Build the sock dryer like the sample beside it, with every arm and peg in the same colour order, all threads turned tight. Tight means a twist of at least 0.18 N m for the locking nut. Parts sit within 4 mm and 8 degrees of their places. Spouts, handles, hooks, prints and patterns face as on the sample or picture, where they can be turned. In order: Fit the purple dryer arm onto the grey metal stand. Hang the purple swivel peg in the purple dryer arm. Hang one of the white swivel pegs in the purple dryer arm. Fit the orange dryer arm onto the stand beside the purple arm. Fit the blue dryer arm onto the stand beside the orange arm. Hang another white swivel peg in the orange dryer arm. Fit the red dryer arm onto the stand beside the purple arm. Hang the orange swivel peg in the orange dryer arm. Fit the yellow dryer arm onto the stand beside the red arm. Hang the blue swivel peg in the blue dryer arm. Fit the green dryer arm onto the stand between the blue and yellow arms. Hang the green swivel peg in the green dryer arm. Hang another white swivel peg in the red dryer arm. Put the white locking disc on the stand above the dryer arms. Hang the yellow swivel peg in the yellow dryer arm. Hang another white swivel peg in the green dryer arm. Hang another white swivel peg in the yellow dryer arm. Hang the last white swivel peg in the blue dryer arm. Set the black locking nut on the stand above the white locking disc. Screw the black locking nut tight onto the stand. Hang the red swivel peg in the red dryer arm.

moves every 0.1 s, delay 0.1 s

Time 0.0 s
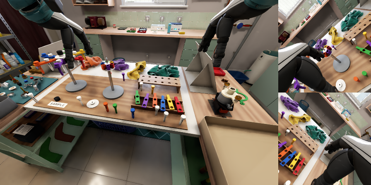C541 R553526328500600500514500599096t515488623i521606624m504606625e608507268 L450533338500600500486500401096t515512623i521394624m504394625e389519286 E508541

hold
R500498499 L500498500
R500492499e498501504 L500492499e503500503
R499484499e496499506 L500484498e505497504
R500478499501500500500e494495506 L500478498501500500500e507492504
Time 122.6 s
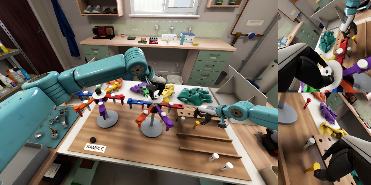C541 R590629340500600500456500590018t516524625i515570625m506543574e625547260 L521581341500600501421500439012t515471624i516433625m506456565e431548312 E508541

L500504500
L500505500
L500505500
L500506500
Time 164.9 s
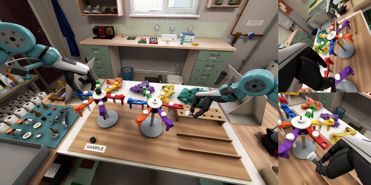C541 R560587322466588467476526594001t516534624i517556626m506545563e628540256 L447563331500600500409500458018t515476624i515430625m506457574e376541277 E508541

R472459509496487515500
R471460511497488515500e484495524
R471461513497489515500e481495526
R470463514498490516500e480499525
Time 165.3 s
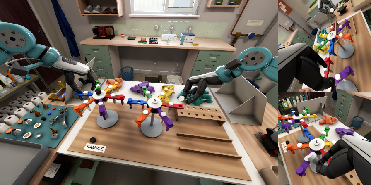C541 R548570326455578456454523586001t516534624i517556626m506545563e622538266 L447563331500600500409500458018t515476624i515430625m506457574e377541277 E508541

R469466516498490516500
R469469517498491516500
R470471517498491516500
R476478515498493513500
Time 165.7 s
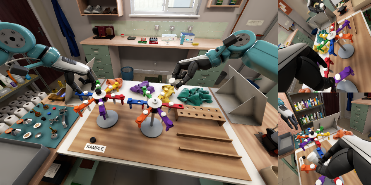C541 R534554332446565446438513578001t516534624i517556626m506545563e611538277 L447563331500600500409500458018t515476624i515430625m506457574e377541277 E508541

R483484511499496509500
R491492506500498505500
hold
R500500500
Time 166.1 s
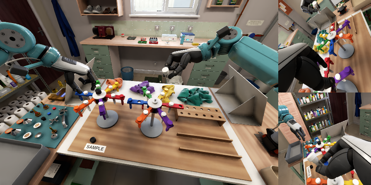C541 R528548336442557442432506573001t516534624i517556626m506545563e603539284 L447563331500600500409500458018t515476624i515430625m506457574e377541277 E508541

hold
L502499500i500499500
L510495497501503498500t501496500i501503500m500500499
L521489494503506496500t500500501i500500501m500500501
L533482491505509495500t500497500i500502500m500500499
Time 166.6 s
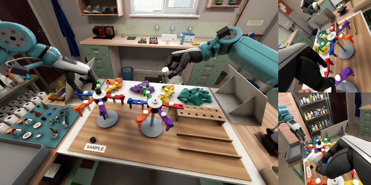C541 R528548336442557442432506573001t516534624i517556626m506545563e603540284 L449562330501600501409501459017t515475624i515430625m506457574e377541278 E508541

L541478489506510493500t500502500i500499500m500500501
L544475487507507491500
L545473487508503490500
L545473489508499489500
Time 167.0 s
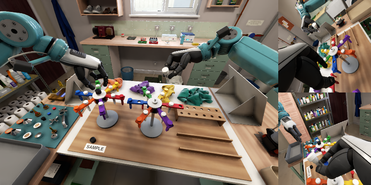C541 R528549336442557442432506573001t516534624i517556626m506545563e602540284 L465553326511599509405513471017t515475624i515430625m506457574e382541285 E508541

L546475493507497488500
L548478498506497488500
L549480502506499490500e528494525
L550483505506500492500e533493526
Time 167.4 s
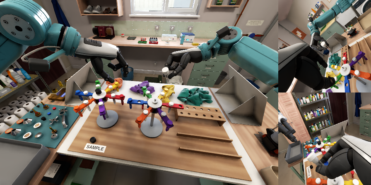C541 R528548336442557442432506573001t516534624i517556626m506545563e603540285 L486542324526594520410531471018t515476624i516430625m506457574e390540294 E508541

L551485508506501493500e538495526
L550488509505503494500e538496523
L547491510505503495500e536497519
L537497509505502496500e531501514
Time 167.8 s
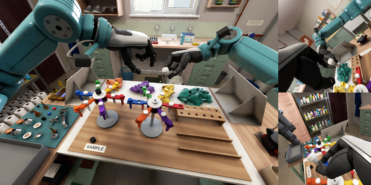C541 R528549336442557442432506573001t516534624i517556626m506545563e602540284 L508535327536589526413542476018t515476624i516430625m506457574e406537305 E508541

L526501507503502497500e522504509
L513502504
L504501502501500499500
hold
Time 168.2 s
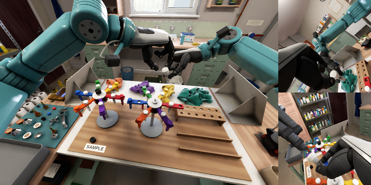C541 R528549336442557442432506573001t516534624i517556626m506545563e602540284 L520534330540587529414547480018t515476624i516430625m506457575e415537309 E508541

hold
L502504501
L504508502499499500500
L504510503
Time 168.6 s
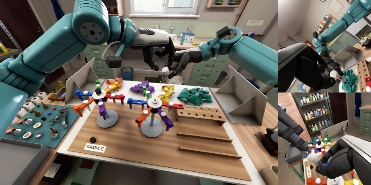C541 R528548336442557442432506573001t516534624i517556626m506545563e603540284 L520535330541586530414547480018t515476624i516430625m506457575e416538309 E508541

L504510503
Rt500510497i501489496 L504509503
L504508503500500499500
L503506502
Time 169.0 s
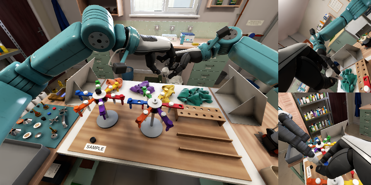C541 R528548336442557442432506573001t516534624i516556626m506545563e603540284 L522539331540587529414547479018t515476624i516430625m506457575e417540310 E508541

L502504501
hold
hold
Lt500497500i500502500
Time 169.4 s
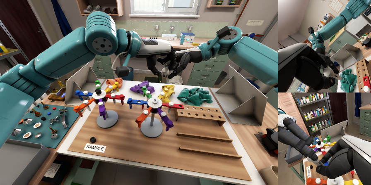C541 R528548336442557442432506573001t516534624i516556626m506545563e603540284 L523541332541586529415548479018t515476624i516430625m506457575e417542310 E508541

Lt500492500i500508500
Lt500496500i500505500
Lt500495499i500505499m500500498
Lt500499500i500502500m499500500
Lt500501500i500499500
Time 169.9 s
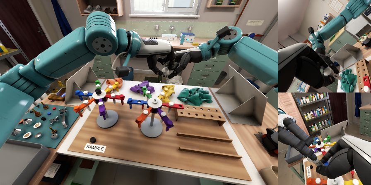C541 R528548336442557442432506573001t516534624i516556626m506545563e603540284 L523541332541586529415548479009t515470624i516436625m506457574e417542310 E508541

Lt500498499i500503499m500500499
Lt500495499i500505499m501500497
Li500506499
Lm500500497
Lt501495499m500500497
Li501505499m500500497
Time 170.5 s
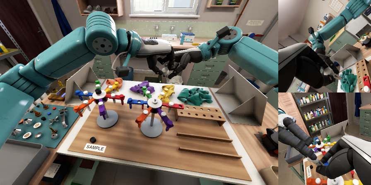C541 R528548336442557442432506573001t516534624i516556626m506545563e603540284 L523541332541586529415548479008t515470624i515437625m507457570e417542310 E508541

Lt500494499m500500497
Rt501508498i501492497
Rt500503499i500497499 Lt500495499m500499498
Rt500499500i500501500
Rt500499500i500501500
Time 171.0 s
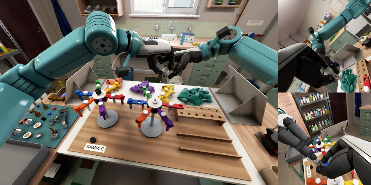C541 R528549336442557442432506573002t515534624i516556626m506545563e603540284 L523541332541586529415548479008t515470624i516437625m507456567e417542310 E508541

Rt500498500i500502500
Rt500498500i499502500
Rt500495500i499507500m500500502
Rt500496500i499506499m500501504
Rt500499500m500500505
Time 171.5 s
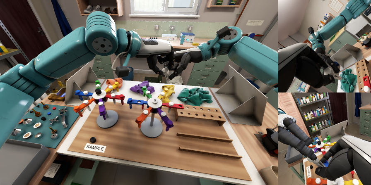C541 R528548336442557442432506573009t515529624i515562626m506545564e603540284 L523541332541586529415548479008t515470624i516437625m507455566e417542310 E508541

Rt500501500m500498507
R501499501
R507494506m500499504
R512488512
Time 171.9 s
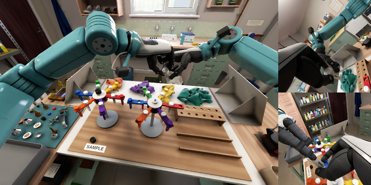C541 R529548337442557442432506573010t515529624i515565625m506543571e602539285 L523541332541586529415548479008t515470624i516437625m507455566e417542310 E508541

R514485515m500500502
R514486514i500499500m500500502
R509491509
hold
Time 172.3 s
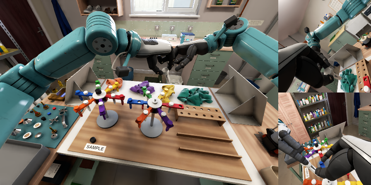C541 R534542342442557442432506573009t515529624i515564625m506543574e598536287 L523541332541586529415548479008t515470624i516437625m507455566e417542310 E508541

hold
hold
R510501497503500497500
R521502494506500494500e517495488
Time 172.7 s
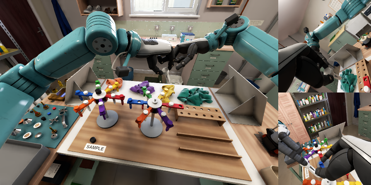C541 R535542343443558442432506573009t515529624i515564625m506543574e597535288 L523541332541586529415548479008t515470624i516437625m507455566e417542310 E508541

R532503491509500491500e524493482
R538505488512500488500e528492479
R538507485514499487500
R536508483514498488500
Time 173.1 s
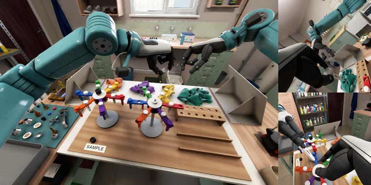C541 R549545339452574452433505574009t515529624i515564625m506543574e607533281 L523541332541586529415548479008t515470624i516437625m507455566e417542310 E508541

R533509481514497488500
R530511480514496488500
R528512478514496489500
R526514476514495489500
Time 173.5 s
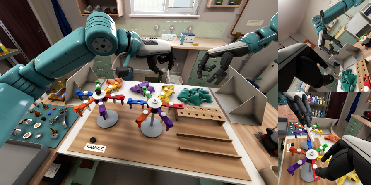C541 R564550331468589468430501572009t515529624i515564625m506543574e618533270 L523541332541586529415548479008t515470624i516437625m507455566e417542310 E508541

R524515475514495488500
R523516474514496487500e521501462
R521517472513497487500
R519517471512497488500
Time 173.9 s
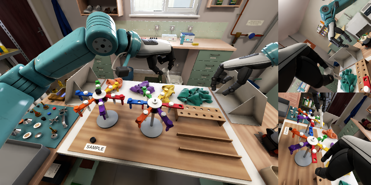C541 R575557321487598487426499568009t515529624i515564625m506543574e628534255 L523541332541586529415548479008t515470624i516437625m507455566e417542310 E508541

R515515476510497490500
R511511483507498493500
R505506491
R501502498501500499500
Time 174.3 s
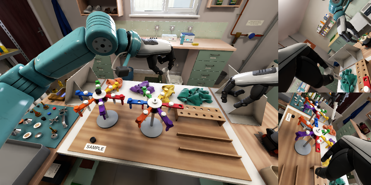C541 R581562312500600500424500565009t515529624i515564625m506543574e634536240 L523541332541586529415548479008t515470624i516437625m507455566e417542310 E508541

R500500500
hold
L499501500500499500500
L493509504497497501500
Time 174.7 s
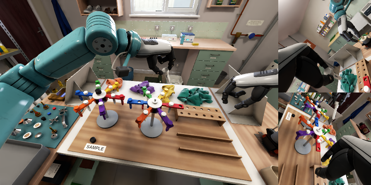C541 R581562312500600500424500565009t515529624i515564625m506543574e634536239 L523541332541586529415548479008t515470624i516437625m507455566e417542310 E508541

L485518508494494502500
L477526512491490503500
L472531514488487505500
L473529515487486506500
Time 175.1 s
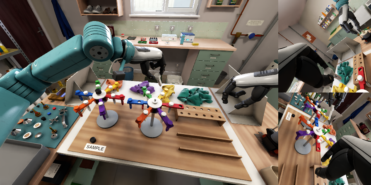C541 R581562312500600500424500565009t515529624i515564625m507543574e634536239 L516549335535590524416542465008t515470624i516437625m507455566e413544308 E508541

L476524514488487507500
L480519512488487508500
L484515511488487509500
L489514510489487510500
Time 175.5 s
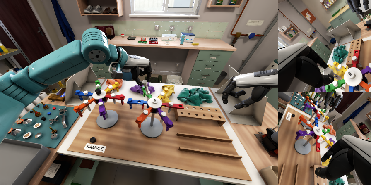C541 R581562312500600500424500565009t515529624i515564625m506543574e634536239 L505560341521597512422525442008t515470624i516437625m507455566e409546306 E508541

L492515510490486509500
L494518509492486509500e511493505
L495520508493487508500
L497523505495490506500
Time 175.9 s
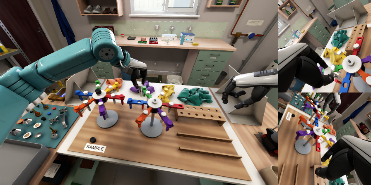C541 R581562312500600500424500565009t515529624i515564625m506543574e634536239 L501567344507600501433506426008t515470624i516437625m507455566e413543308 E508541

L499523503497494503500
L499515501
L500505500500499501500
L500500500
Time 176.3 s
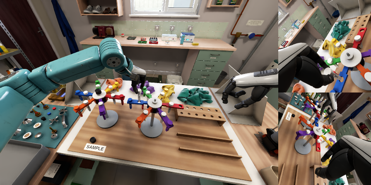C541 R581562312500600500424500565009t515529624i515564625m506543574e634536239 L500575345503600497439500420008t515470624i516437625m507455566e416545309 E508541

L500499500500500500500
L500500500
L500501500500499500500
L500502500500498500500
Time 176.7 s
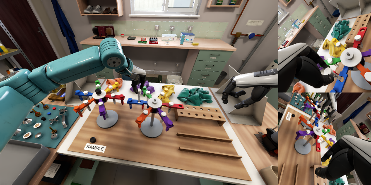C541 R581562312500600500424500565009t515529624i515564625m506543574e634536239 L500575345502600498440499420008t515470624i516437625m507455566e416545309 E508541

L500504500500498499500
L500508500
L500513500
L500518499
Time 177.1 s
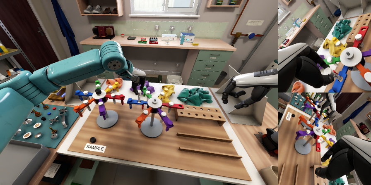C541 R581562312500600500424500565009t515529624i515564625m506543574e634536239 L500577345503600498442500419008t515470624i516437625m507455566e415546309 E508541

L500520499
L500520500
L500518500
L500515500
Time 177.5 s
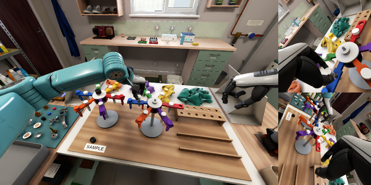C541 R581562312500600500424500565009t515529624i515564625m506543574e634536239 L501585345503600498442500419008t515470624i516437625m507455566e415550308 E508541

L500511500
L500509500
L500507500
L500505500t500496499i500504499m500500499
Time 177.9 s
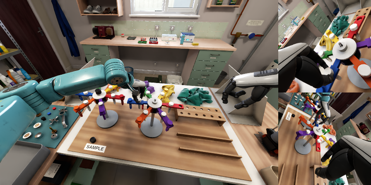C541 R581562312500600500424500565009t515529624i515564625m506543574e634536239 L501590345503600497442500419008t515470624i516437625m507455566e415553307 E508541

Lt500499500i500501500m500500499
Lt500501500i500499500m500500501
Lt500501500i500499500m500500501
Lt500502500i500498500
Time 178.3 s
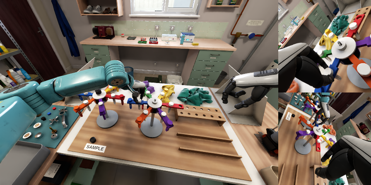C541 R581562312500600500424500565009t515529624i515564625m506543574e634536239 L501591345503600498442500419010t515471624i515436626m507455566e415554307 E508541

Lt500503500i500498500
Lt500505500i500495500m500500501
Lm500500502
hold
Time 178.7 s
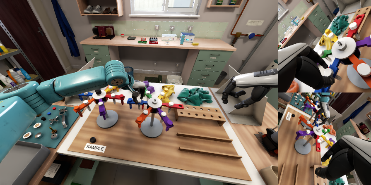C541 R581562312500600500424500565009t515529624i515564625m506543574e634536239 L501591345503600498442500419016t515475624i515432626m507455567e414554307 E508541

Lm499501505
L500499500t501502500i500498500m499501505
L500491500t501505500i500495500m500500502
L499481499t500505500m500500502e499487502
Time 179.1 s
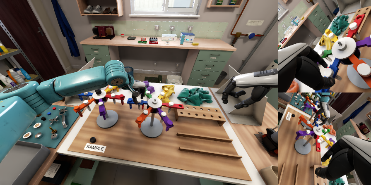C541 R581562312500600500424500565009t515529624i515564625m506543574e634536239 L501590345503600498442500419019t515477624i515429626m506457572e414554307 E508541

L494473494500502501500m500500502
L487474486500504501500
L479492475500507500500
L473514467500509500500
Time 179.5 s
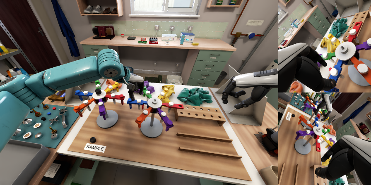C541 R581562312500600500424500565009t515529624i515564625m506543574e634536239 L497580341503600498438500421025t515481624i515425626m506457574e412548307 E508541

L472530466500509500500
L475536468500509500500
L478541472500508500500
L479544475500507501500
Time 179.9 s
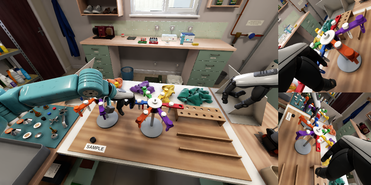C541 R581562312500600500424500565009t515529624i515564625m506543574e634536239 L486593327502600499428501430025t515481624i515425626m506457574e397553298 E508541

L480546477500506501500e478512476
L482547479500505500500
L482548483500503500500
L480549485500503500500
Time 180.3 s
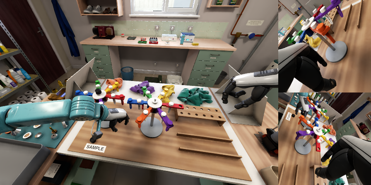C541 R581562312500600500424500565009t515529624i515564625m506543574e634536239 L477613317502600499423501436025t515481624i515425626m506457574e387559287 E508541

L476547489
L471544492500500501500
L463537497501497501500
L456528502501495501500
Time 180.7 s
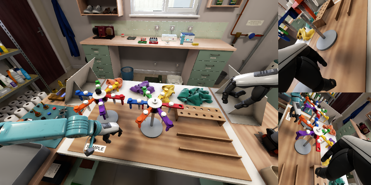C541 R581562312500600500424500565009t515529624i515564625m506543574e634536239 L466632313501600499422500437025t515481624i515425626m506457574e381564277 E508541

L450518506500494501500
L448510509500493500500
L449505511500492500500
L453504511500493501500
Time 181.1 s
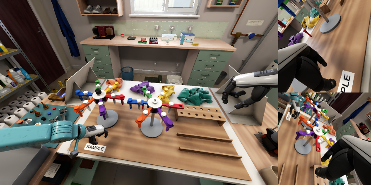C541 R581562312500600500424500565009t515529624i515564625m506543574e634536239 L445639316501600500428500430025t515481624i515425626m506457574e374558267 E508541

L466509509500495501500
L479512506501496500500
L491509503
hold
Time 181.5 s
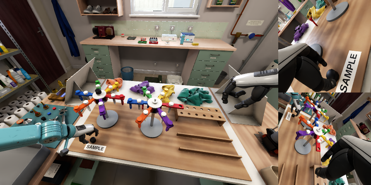C541 R581562312500600500424500565009t515529624i515564625m506543574e634536239 L432643319500600500434500425025t515481624i515425626m506457574e371554262 E508541

hold
L500500500
hold
L500501500500498500500
L500502500499496500500
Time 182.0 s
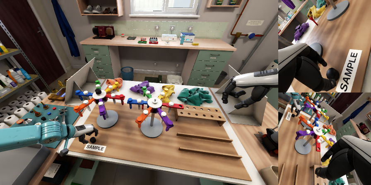C541 R581562312500600500424500565009t515529624i515564625m506543574e634536239 L432644319500600500434501425025t515481624i515425626m506457574e371554262 E508541

L501503500499494500500
L501503500500494500500
L500503500500494500500
L500503500500494500500
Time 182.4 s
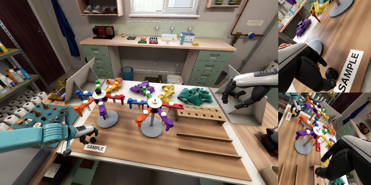C541 R581562312500600500424500565009t515529624i515564625m506543574e634536239 L432645319500600500440500420025t515481624i515425626m506457574e371555262 E508541

L500503501500494500500
L500503501501494500500
L500503501501495500500
L500504500500495500500
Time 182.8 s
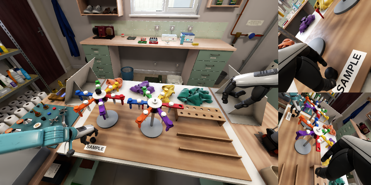C541 R581562312500600500424500565009t515529624i515564625m506543574e634536239 L432646319500600500448501415025t515481624i515425626m506457574e372557262 E508541

L500506500
L500508499
L500507500500500501500
L500504500
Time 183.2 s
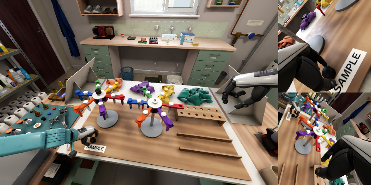C541 R581562312500600500424500565009t515529624i515564625m506543574e634536239 L432649319500600500451500413025t515481624i515425626m506457574e372559262 E508541

hold
hold
Lt500496500i500504500
Lt500491500i500509500
Lt500497500i500503500
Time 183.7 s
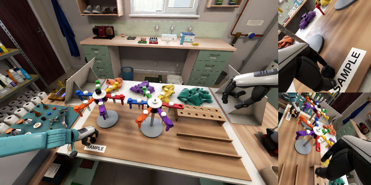C541 R581562312500600500424500565009t515529624i515564625m506543574e634536239 L432649319500600500451500413024t515481624i515426626m506457574e373560262 E508541

Lt500493499i500507499m500500498
Lt500493499i500507498m500500497
Lm500500497
L501499500m500500497
